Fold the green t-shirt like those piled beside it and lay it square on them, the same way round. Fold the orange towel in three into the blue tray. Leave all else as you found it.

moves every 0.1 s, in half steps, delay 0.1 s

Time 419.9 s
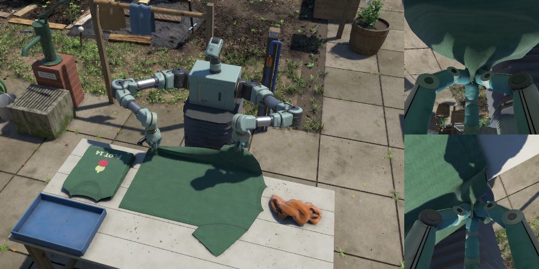C543 R438868621504598518474484595003t500492646i509506646m493505646e391800665 L555840599510593537403517483002t500511642i508496642m493497641e614793603

R491496467510500497500 L468500371502500499500
R491500467510500497500 L470516374
R492502469510500497500 L472528380
R492506471512500499500 L473542389499500498500
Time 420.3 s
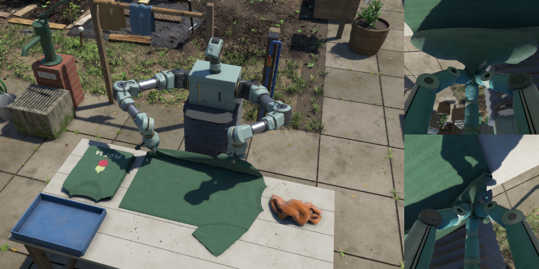C543 R436867615507597525473478594003t500492646i509506646m493505646e396799658 L548840575510592539403518483002t500511642i508496642m493497641e595787597

R493506473510500497500 L474550398
R495508476510500497500 L478560410500500500500
R495510479510500497500 L482566422500500500500
R497510485509500499500 L487562440
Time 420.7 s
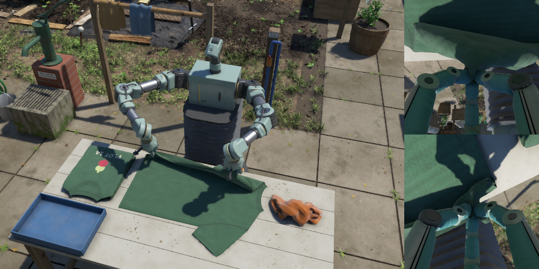C543 R435868611508595531473473592003t500492646i509506646m493505646e398799655 L544847559511591539403519483002t500511642i508496642m493497641e580791594

R497508490507500500500 L492554457500502500500
R500506493506500498500 L494546470
R499506496506500498500 L493538480e396576505
R499508496506500498500 L494524492497500500500e423558505
